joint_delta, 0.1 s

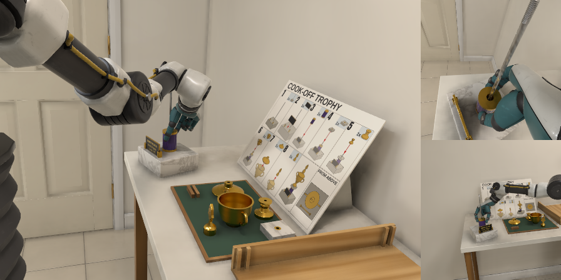R joints 48 16 45 34 -57 1, 676 -329 102, 8 40 -91, 98 -19 0, 42, tips 15 17 124, 25 74 125, 7 76 125, -10 43 56, -22 42 51. Torso joints 426. Base. Camera -457 -440 498, 94 -1 -34, 1 -100 6

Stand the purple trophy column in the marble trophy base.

R501499500499500500516t500493500i499510500m500508500r500498504l500499503 B500500500
